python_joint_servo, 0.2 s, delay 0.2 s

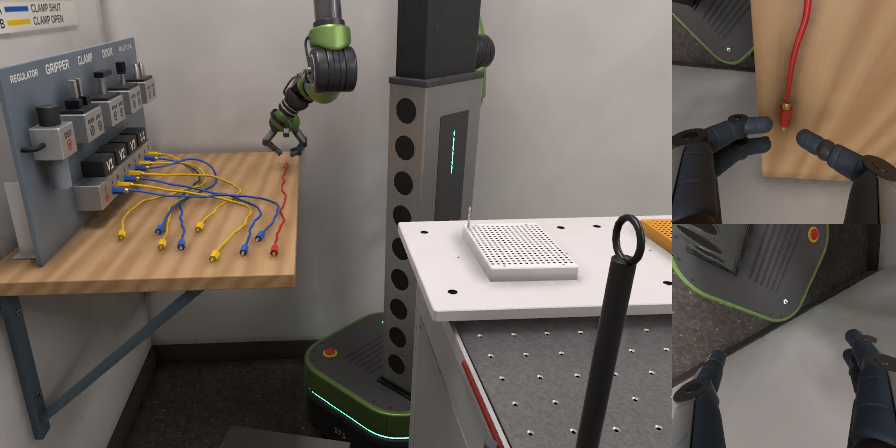R joints 1 -30 44 -23 -29 -10, 5 -217 624, 37 16 -92, 78 48 40, 126, tips 0 -75 146, 12 74 147, -12 74 147. L joints -32 -28 110 -41 -66 -83, 335 135 894, 19 -17 -97, 67 74 1, 23, tips 0 21 130, 12 -19 130, -12 -20 130. Torso joints 799. Base. Camera -998 1221 1346, 67 -65 -37, -70 -71 -1
right.servo_j([0.014, -0.516, 0.773, -0.393, -0.513, -0.167])
right.gripper.move(0.126)
right.move_thumb(0.000, -0.075, 0.146)
right.move_index(0.012, 0.074, 0.147)
right.move_middle(-0.012, 0.074, 0.147)
left.servo_j([-0.553, -0.483, 1.921, -0.718, -1.158, -1.451])
left.gripper.move(0.023)
left.move_thumb(0.000, 0.021, 0.130)
left.move_index(0.012, -0.019, 0.130)
left.move_middle(-0.012, -0.020, 0.130)
torso.move(0.799)
base.move(0.000, 0.000, 0.000)

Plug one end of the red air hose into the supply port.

right.servo_j([0.015, -0.516, 0.773, -0.394, -0.513, -0.167])
left.servo_j([-0.553, -0.477, 1.903, -0.714, -1.146, -1.443])
left.move_index(0.012, -0.020, 0.130)
